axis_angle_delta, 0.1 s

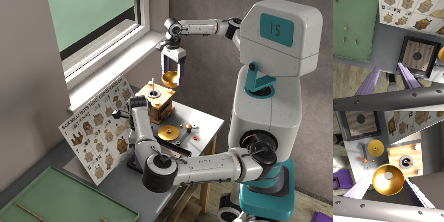R 447 -351 232, 0 1 -100, 81 -59 -1, 97. L 450 139 197, 0 0 -100, 5 -100 0, 61. Base. Camera 140 1009 1215, 18 -74 -65, -97 -24 0

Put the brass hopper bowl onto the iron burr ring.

right position: 4.7 -0.1 3.0; rotation: -0.06 -0.02 1.00 8.0; gripper: 9.3
left position: 0.0 0.0 0.0
base: 0.0 0.0 0.0
